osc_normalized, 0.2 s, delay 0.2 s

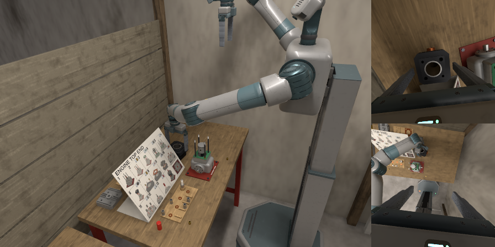R 438 -61 705, 0 0 -100, 0 -100 0, 128. L 695 111 84, 0 0 -100, -99 14 0, 128. Base. Camera 63 1199 977, 39 -77 -50, -90 -42 -6

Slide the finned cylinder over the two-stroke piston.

[0.000, 0.000, 0.000, 0.000, 0.000, 0.000, -1.00, -0.001, 0.001, -0.005, 0.000, 0.000, 0.000, -1.00, 0.000, 0.000, 0.000]
